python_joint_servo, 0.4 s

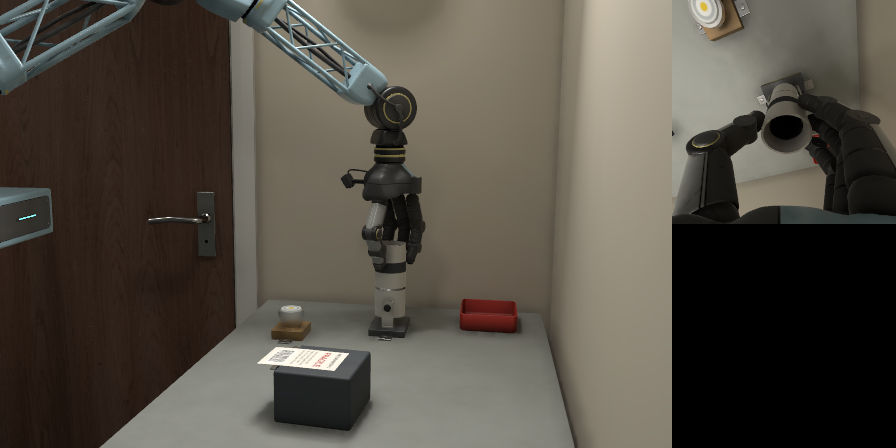R joints -37 52 -12 75 12 53 -42, 759 415 992, 0 0 -100, 42 91 0, 53, tips 0 -37 175, 30 26 176, 0 40 179, -30 29 177. Torso joints 596. Camera 858 -1001 1272, -14 98 -15, 99 14 0
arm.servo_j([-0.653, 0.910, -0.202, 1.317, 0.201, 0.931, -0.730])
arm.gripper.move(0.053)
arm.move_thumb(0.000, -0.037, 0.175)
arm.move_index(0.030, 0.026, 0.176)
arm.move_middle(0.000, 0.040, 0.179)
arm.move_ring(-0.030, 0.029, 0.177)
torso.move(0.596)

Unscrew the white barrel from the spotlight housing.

arm.servo_j([-0.538, 0.904, -0.011, 1.307, 0.012, 0.925, -1.411])
arm.gripper.move(0.038)
arm.move_thumb(0.000, -0.022, 0.171)
arm.move_middle(0.000, 0.023, 0.176)
arm.move_ring(-0.030, 0.027, 0.177)
